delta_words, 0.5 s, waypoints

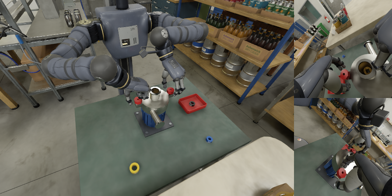R -37 404 392, 1 100 0, 83 -1 56, 47, tips 15 15 125, 24 78 125, 8 77 125, -10 40 66, -22 40 59. L 108 404 455, 0 100 0, -68 0 73, 47, tips 15 -15 124, 24 -78 126, 7 -78 125, -10 -41 66, -21 -39 60. Camera 591, 1 71 70, 100 -1 0

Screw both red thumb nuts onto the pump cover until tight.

R right 4 down 2 near 1 cw 1 tipleft 1 open 2t500500500i500500500m495503500r500500500l500500500 L right 2 down 3 near 2 tipaway 0 close 1t501501500i500500500r500500500l500500500
